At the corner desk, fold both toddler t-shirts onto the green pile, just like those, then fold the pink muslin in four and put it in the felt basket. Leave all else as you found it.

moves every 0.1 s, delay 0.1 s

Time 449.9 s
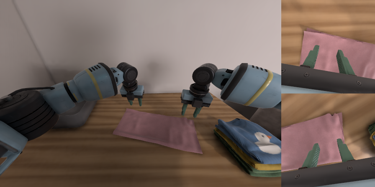C530 R555584341500600505597501475045e606535281 L489581361515596525597491476045e426539294 E500530

R466500504500496501500 L464500495500496500500 B502485481
R465501504500496501500 L462501495499496500500 B502485480
R463500504500496500500 L461500494499496500500 B503485479
R461500503500496500500 L459500493500496500500 B503484479
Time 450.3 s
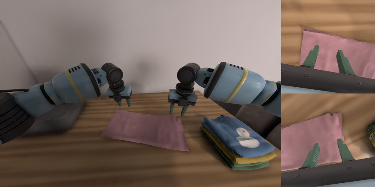C530 R540584343499600505598502481045e595535287 L472581359514596526598491482045e410540291 E500530

R460500502500496500500e469496512 L458501493500496500500e464500486 B503484479
R462500501500496500500 L459501492499496500500e468498486 B502484478
R461499501500496500500 L459499490499496500500 B502484478
R461500501500495500500 L460499490500496500500 B502483478
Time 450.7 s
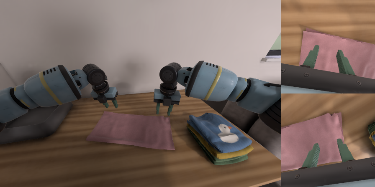C530 R523584344499600505599501487045e582534292 L454581356512596527599491488045e395540286 E500530

R462501500500496500500 L461501490500496500500 B503484479
R464500499500496500500 L463501490499496500500 B503485480
R465500499500496500500 L463500490500496500500 B503486481
R467500498501496501500 L466500490500496500500 B502486482
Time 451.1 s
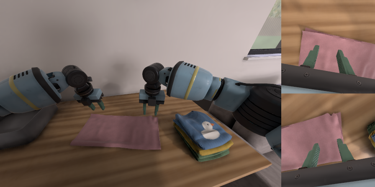C530 R505584344499600504600501494045e567535295 L436581351510595528599491495045e382542277 E500530

R469500498501497501500 L469500490500497500500e479499482 B502487483
R472500498500497500500e474498500 L472500490500497500500e483498485 B502488484
R475500498500497500500e476497499 L474500492500497500500e484499485 B502489486
R477500498500498500500 L477500493499498500500 B501491487
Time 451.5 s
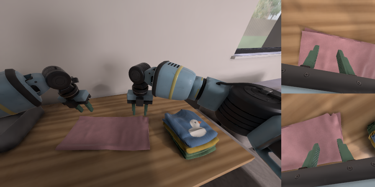C530 R494583343498600505600502499045e557534295 L424581347509595528600491499045e374541270 E500530

R481500498500498500500 L481499493499498500500 B501492489
R485500498 L484500494500498500500 B501494491
R488500499500499500500 L488501495 B501495494
R492501499500499500500 L492500497500499500500 B501496496
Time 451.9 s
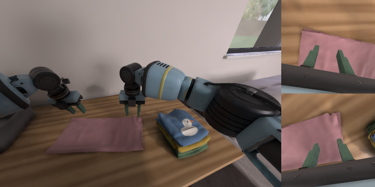C530 R486583342498600505600502501045e549534294 L417581344508596528600491502045e370542266 E500530

R495500499 L495500498 B500498497
hold
hold
hold
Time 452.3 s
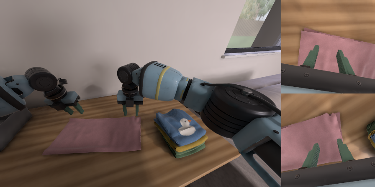C530 R484584342498600505600502502045e548534294 L415581344508596528600491502045e369542265 E500530

hold
hold
B508501497
B521502492
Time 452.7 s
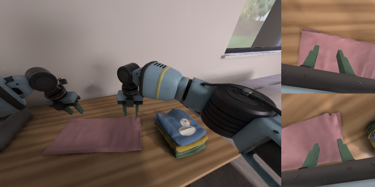C530 R485583342498600505600502502045e548534294 L415581344508596528600491502045e369542264 E500530

B529502488
B526501489
B514501495
hold
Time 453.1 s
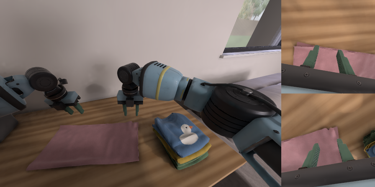C530 R485584342498600504600502502045e547534292 L415581343508596528600491502045e369542262 E500530

hold
hold
hold
hold
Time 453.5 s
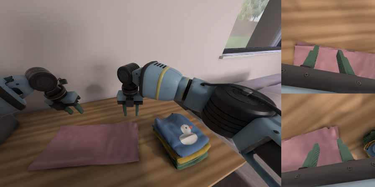C530 R484583342498600505600502502045e548534294 L415581344508596528600491502045e369542264 E500530

hold
R502502483501500500503 L512500498498500500503
R504504467502499500505 L524500497496499500504
R506505461503498500500 L530500497495499500500
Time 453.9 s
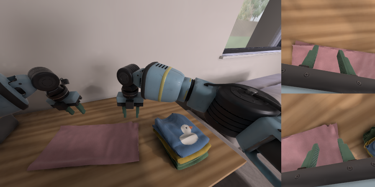C530 R485584337498600506600502502050e551534294 L418581343508596526600491503049e370542265 E500530

R505504461503499499500e524496500 L529500497495499499500
R504504464503499499500e519494499 L528500497494499499500
R504504467502499500504 L529500498495499499504
R505505470502499500500 L531500498495500500500
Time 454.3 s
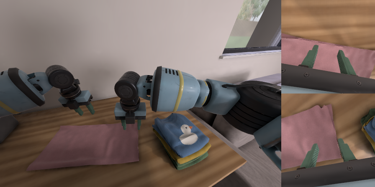C530 R487586321499599511600501504054e561533295 L431581342509598519599490505053e377541272 E500530

R504505473502499500500 L530501498495499500500e519496515
R503504477502498499500 L529501498495499499500e519495514
R502504481502498499504 L530500498495499499503
R502504486503499500500 L531501499495500500500
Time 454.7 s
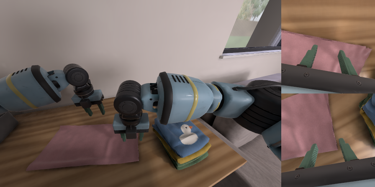C530 R489588310499599514600500507058e566533294 L444581341509599511599490507056e385539279 E500530

R502504490503499500500 L531503499496500502500
R501504494 L531504499497500502500
R501504496 L531505499497500502500
R501504497 L531506500496500502500e528498512
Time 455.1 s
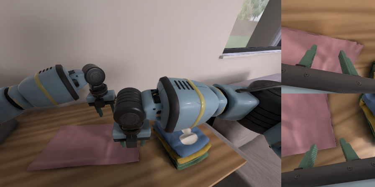C530 R489590306499598518600500508058e567533294 L459582341507600505599493508056e399539287 E500530

R501503498 L532507500496500502500e529498511
R501503498 L533507500497500502500e530500510
R501503498 L533510500497500502500
R500503498 L533510501497500502500
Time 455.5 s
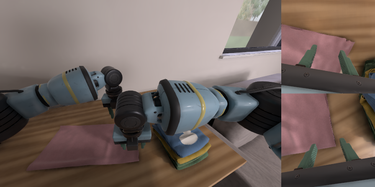C530 R490591305499598518600500508058e567533294 L471585341504600499600496508056e409539291 E500530

R500504499 L533510501497500502500
R500503499 L533510501497500502500
R500503499 L531511501497500501500
L519507501
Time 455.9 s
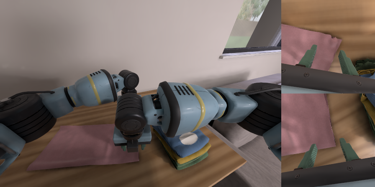C530 R490592304499598517600500508058e567534294 L486590341501600494600500508056e425541295 E500530

L507502500
L500499500500500500500
hold
hold
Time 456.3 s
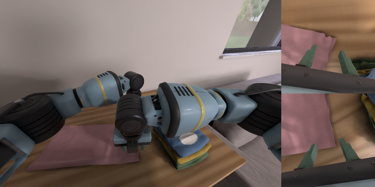C530 R490593304499598517600500508058e568534294 L489591341501600493600500508056e430542295 E500530

hold
hold
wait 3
R502507500 L502508499
R503514499 L503515499
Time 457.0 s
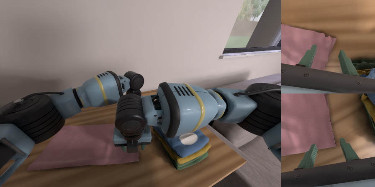C530 R490593304499598518600500508058e568534294 L489591341501600493600500508056e430542295 E500530

R503517498 L504518499e502505500
R503515498 L503515500
R502512499 L502512500
R501510500 L501511499
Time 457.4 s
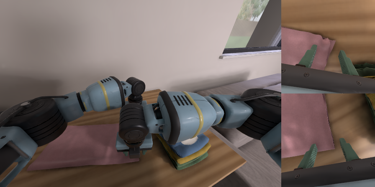C530 R491600304499598517600500508058e569538295 L491598341501600493600500508056e431545295 E500530

R500509500 L501509500
R500508500 L500508500
R500506500e499499500 L500506500
R500504500 L499504500
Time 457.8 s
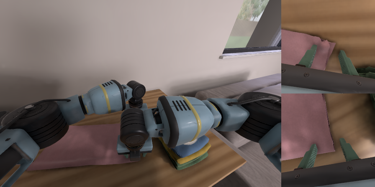C530 R491604304499598517600500508058e569540295 L491602341501600493600500508056e431547295 E500530

R500502500 L500502500
L500501500
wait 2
R500501500 L500502500
R500503500 L500503500
